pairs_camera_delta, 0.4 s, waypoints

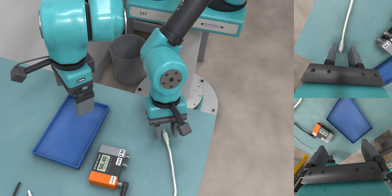R -165 -10 661, -9 65 75, -57 -65 50, 94. L 50 86 769, 5 79 62, -98 15 -11, 34. Camera 716, 0 -60 -80

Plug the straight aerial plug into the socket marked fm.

R: position x=+0 y=+0 z=+0 | L: position x=+3 y=+21 z=+25 rotation rx=+0.0 ry=-0.3 rz=-0.4
